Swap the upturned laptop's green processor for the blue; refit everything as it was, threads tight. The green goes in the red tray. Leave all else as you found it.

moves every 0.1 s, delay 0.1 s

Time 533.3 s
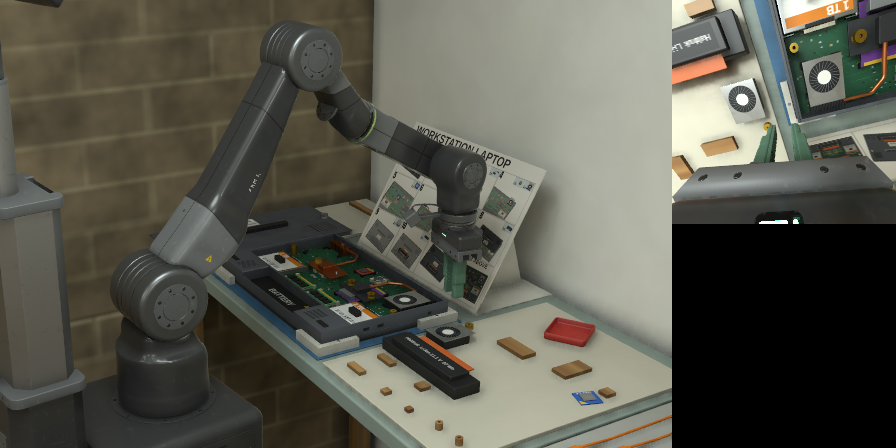C520 R553691688500600500470500595020e487578658

R462496535500531500500
R461499535500531500500
R461499535500531501500
R462499536501532501500
R462500535501532500500
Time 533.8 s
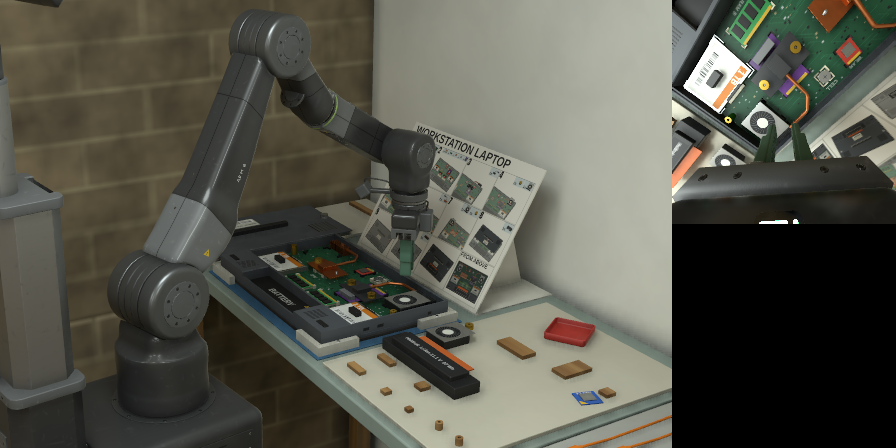C520 R533690707500600499527501596020e474574664

R461500535501531500500
R461499535500531500500
R462499535500532500500
R462499535501532501500
R462500535501531501500
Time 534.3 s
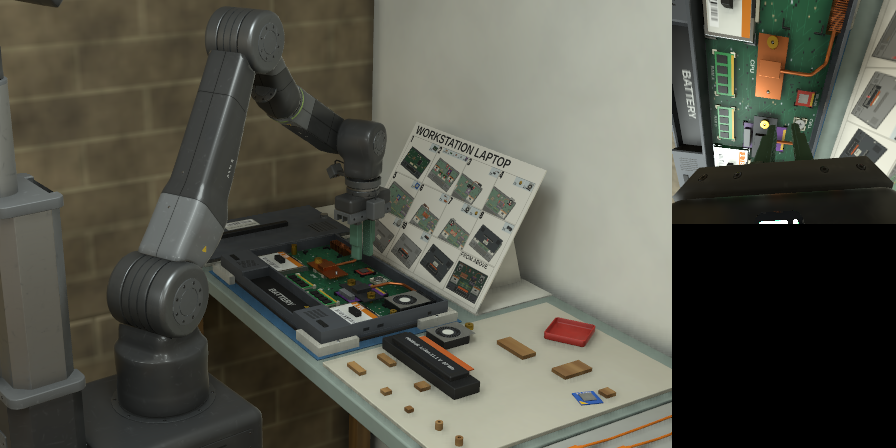C520 R513690727500600499576500565020e464574672

R463500534501531500500
R467502530500527500500
R473503524500522500500
R481504517501516500500
R488504510501511500500
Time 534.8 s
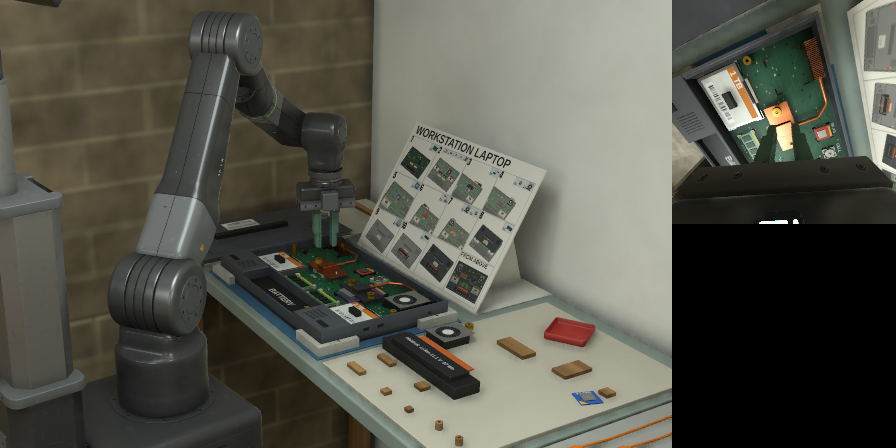C520 R496691744500600499598500521020e456577680

R493505505501506501500
R496505502500503501500
R498502500500501500500
hold
hold
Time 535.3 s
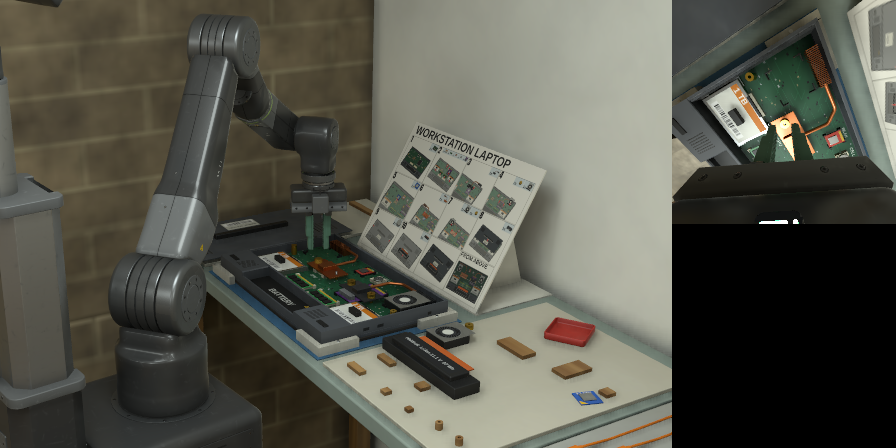C520 R493693746500600500599500513020e454579683

hold
hold
hold
R501499498
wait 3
R500507498
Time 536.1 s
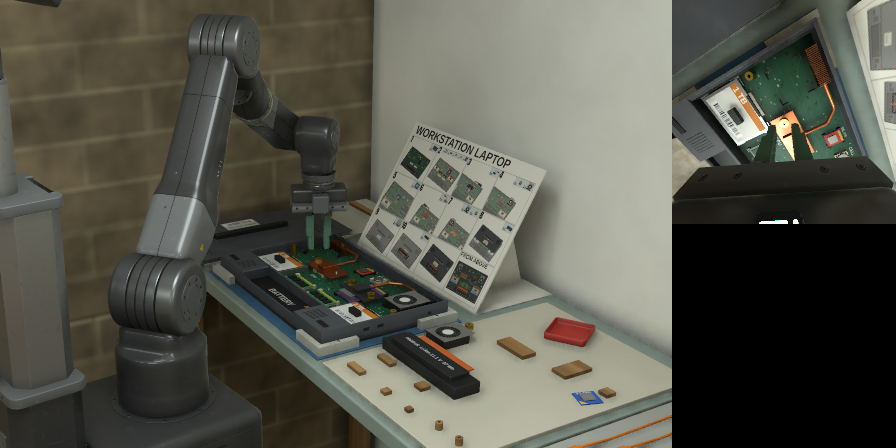C520 R493693746500600500599500513020e454579683

R500515498
R500516498
R500512498
R500507498
R500504499
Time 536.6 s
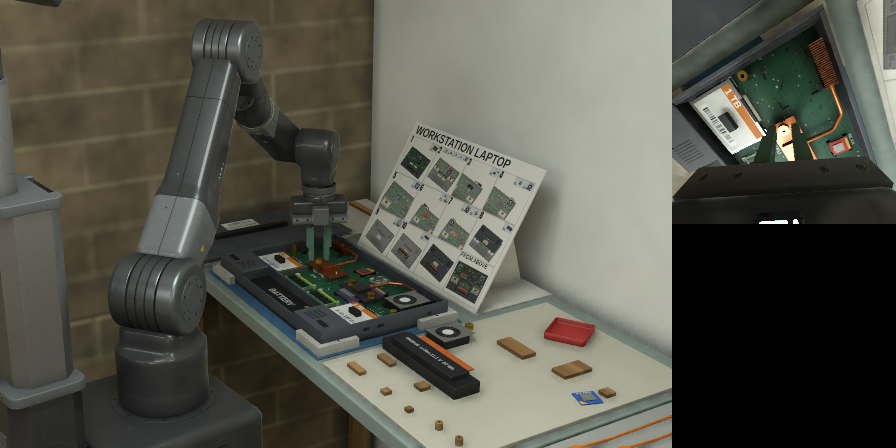C520 R493700746500600500599500513020e455581686

hold
hold
R500499499500500500480
hold
hold
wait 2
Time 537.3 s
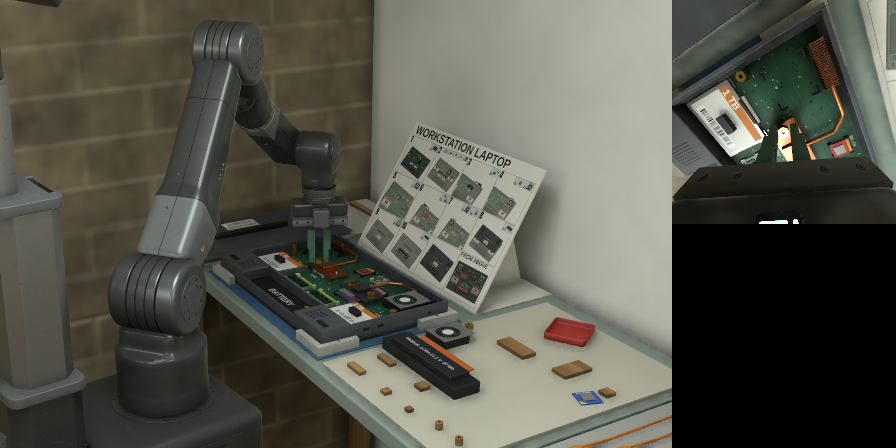C520 R493701746500600500599500513017e456582686

R500499498
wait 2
R500499498501475500500
R500499498501451500500
R500499498500441500500
R500499498500440500500
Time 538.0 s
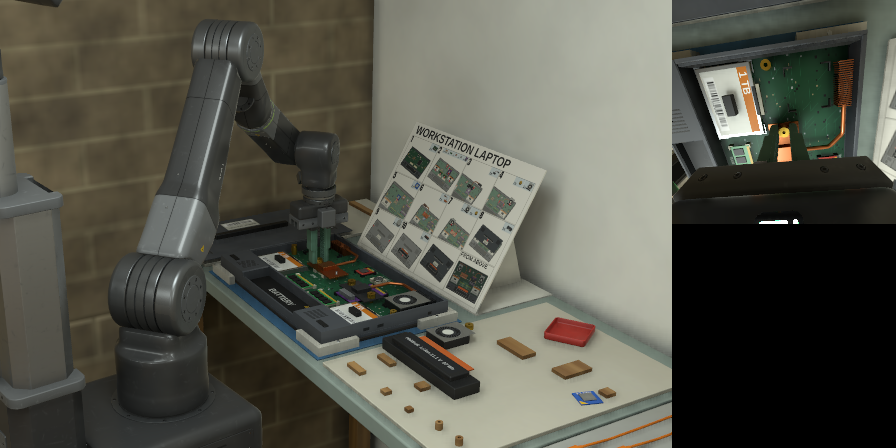C520 R493701746500600501583500556014e456581686

R500499499500440499500
R500499499500440499500
R500499499500440500500
R501499499500440500500
R501499499500440500500
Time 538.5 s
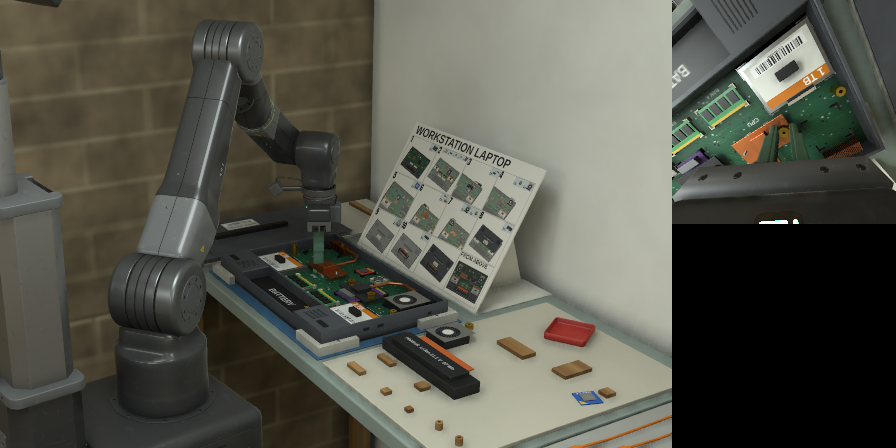C520 R493701746500600500486500599014e456582686

R501499499500440499500
R500499499501440499500
R500499499501440500500
R500499499500440500500
R500499499500440500500
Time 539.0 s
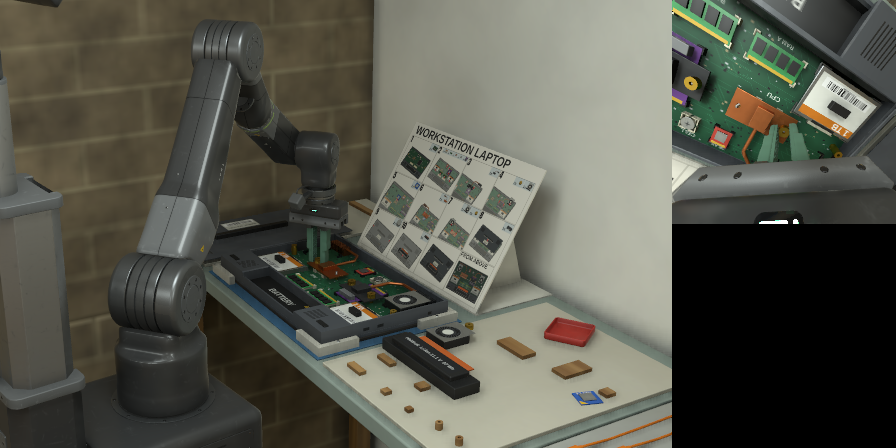C520 R493701746500600500409500541014e456581686

R500499499500440500500
R500499499500440500500
R500499499500440500500
R500499499500440500500
R500499499501440500500
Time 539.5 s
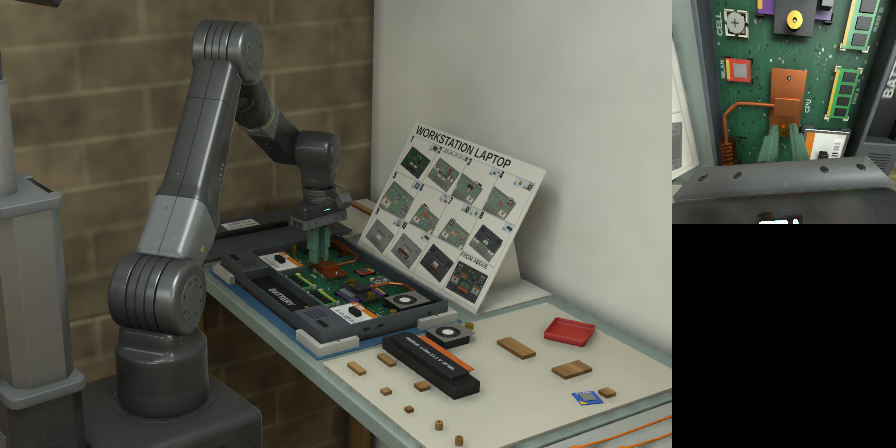C520 R493701746500600500431500427014e456582686

R500499499501440500500
R500499499500440500500
R500499499500440500500
R500499499500440500500
R500499499500444500510
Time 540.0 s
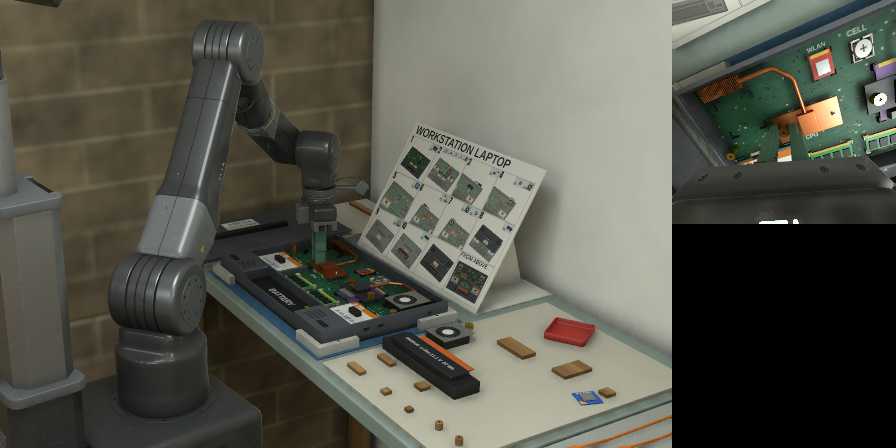C520 R493701746500600500536500407014e456582686

R500499499500465500506
R500499499501487500500
hold
hold
hold
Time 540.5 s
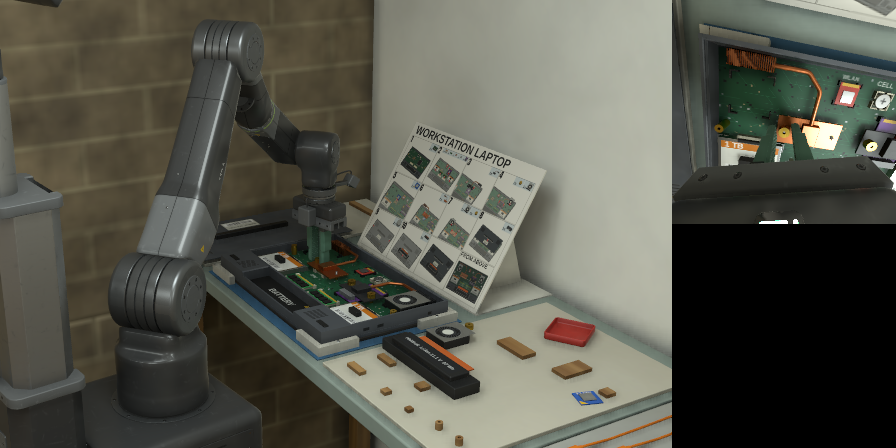C520 R493701746500600500571500430020e456582686

R499499498500505500500
R499499498500525500500
R500499499500547500500
R500499499500558500500
R500499499500560500500
